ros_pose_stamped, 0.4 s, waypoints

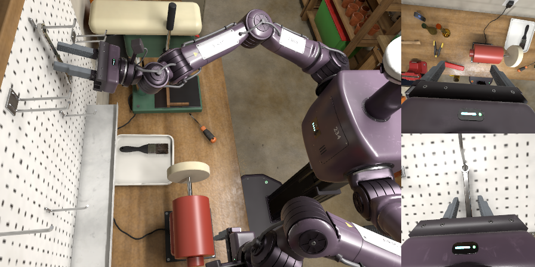R 850 -91 1620, 93 0 37, 0 -100 0, 45. L 512 347 1427, 26 0 -97, 0 -100 0, 110. Camera 639 366 2122, -14 -45 -88, -99 9 11
right_pose: {position: {x: 0.8497, y: -0.0912, z: 1.6199}, orientation: {x: -0.560, y: 0.000, z: -0.829, w: 0.001}}
right_gripper: {position: 0.0451}
left_pose: {position: {x: 0.5121, y: 0.3468, z: 1.4271}, orientation: {x: -0.991, y: 0.001, z: -0.130, w: 0.001}}
left_gripper: {position: 0.1100}

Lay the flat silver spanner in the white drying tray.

right_pose: {position: {x: 0.8492, y: -0.0909, z: 1.6199}, orientation: {x: -0.560, y: 0.000, z: -0.828, w: 0.001}}
right_gripper: {position: 0.0081}
left_pose: {position: {x: 0.5123, y: 0.3468, z: 1.4270}, orientation: {x: -0.991, y: 0.001, z: -0.130, w: 0.000}}
